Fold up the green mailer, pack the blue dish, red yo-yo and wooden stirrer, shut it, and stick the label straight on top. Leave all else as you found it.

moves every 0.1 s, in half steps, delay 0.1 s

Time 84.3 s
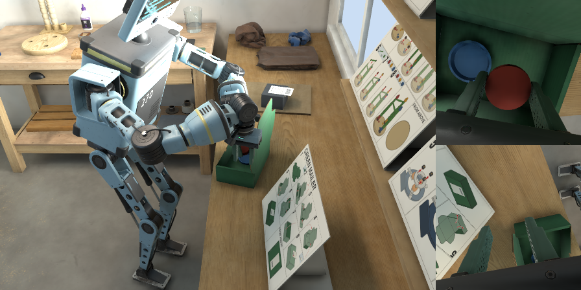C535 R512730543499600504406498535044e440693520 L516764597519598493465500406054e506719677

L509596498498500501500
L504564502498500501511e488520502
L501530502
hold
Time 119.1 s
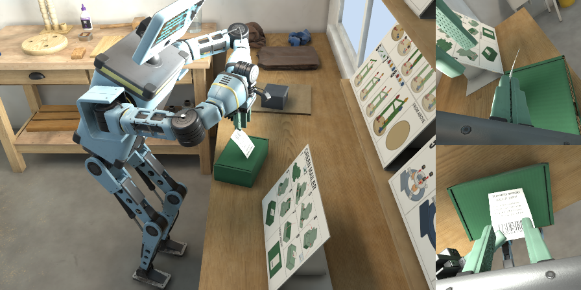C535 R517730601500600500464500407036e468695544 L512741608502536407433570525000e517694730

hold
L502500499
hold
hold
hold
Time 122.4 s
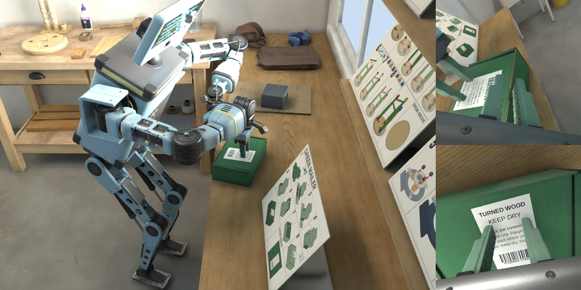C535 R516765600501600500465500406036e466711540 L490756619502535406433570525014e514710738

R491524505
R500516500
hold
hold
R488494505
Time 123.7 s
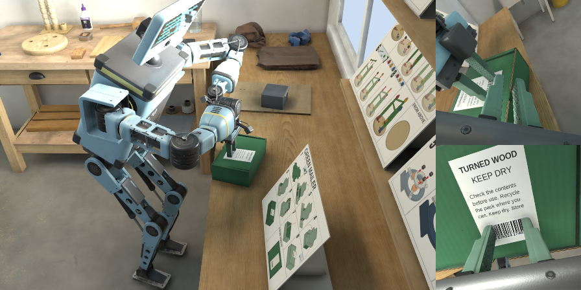C535 R503768605501600500465500406036e464713537 L490756619502535406433570525014e514710738

R504460499
R510408497
R520380493
R528384489
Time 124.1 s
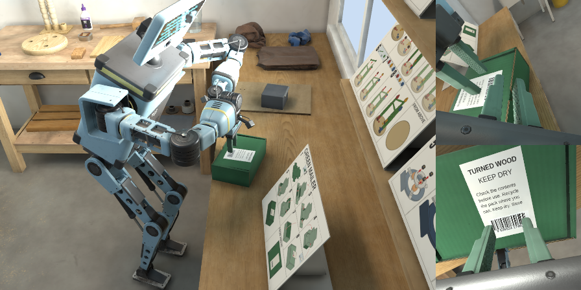C535 R504758605501600500465500406036e464708537 L491756619502535406433570525014e514710738

R534386487
R532394488e503426519
R518434493e499444511
R506478498
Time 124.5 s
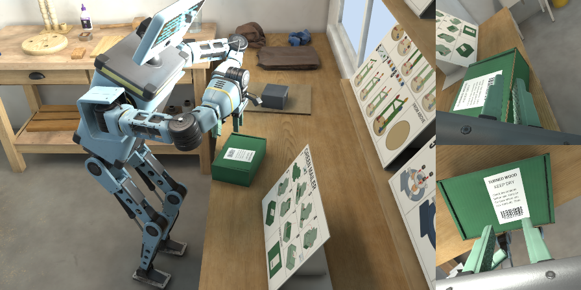C535 R511733602500600500465500406036e465693540 L490756619502535406433570525014e514710738

hold
hold
L519460523503500500536
L542422546
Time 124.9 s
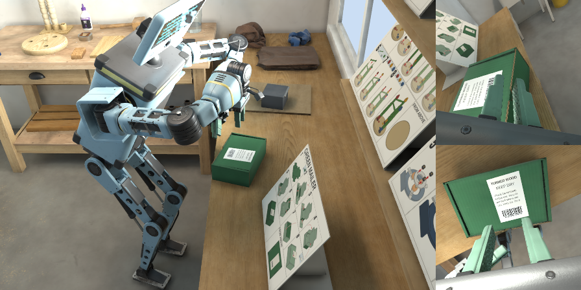C535 R512730602500600500465500407036e465691541 L490756619502535406433570525014e514710738

R498500501 L562424557
L576442561
L586450564
L583458561
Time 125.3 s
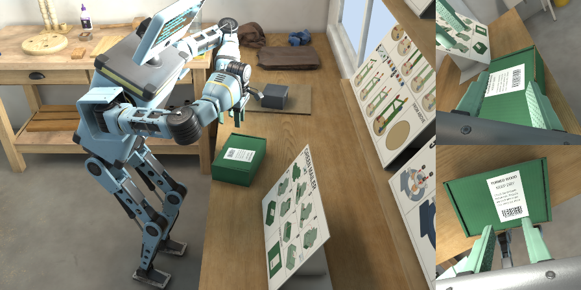C535 R511730602500600500465500407036e465691541 L503741631502536407433569525050e503693754

L551474538
L519492513500500500500
hold
hold
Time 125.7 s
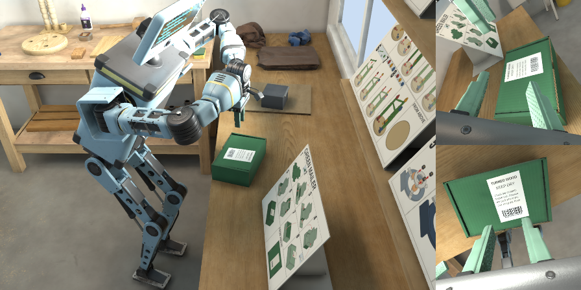C535 R511730602500600500465500407036e465691541 L514735640502536407433570525050e496687760

hold
hold
hold
hold
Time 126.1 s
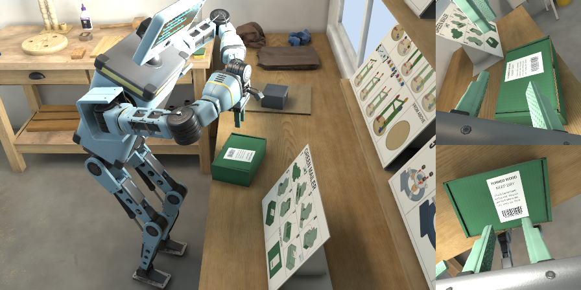C535 R512730602500600500464500407036e465691541 L514735640502536407433570525050e496687760

hold
hold
hold
hold
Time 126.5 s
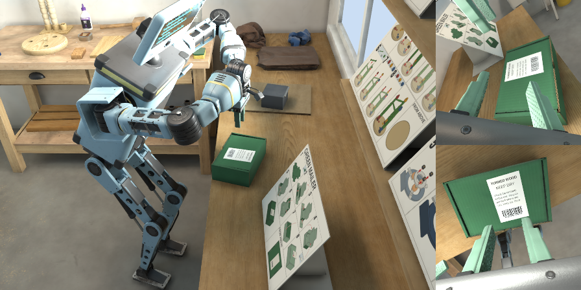C535 R512730602500600500465500407036e465691541 L514735640502536407433570525050e496687760

done
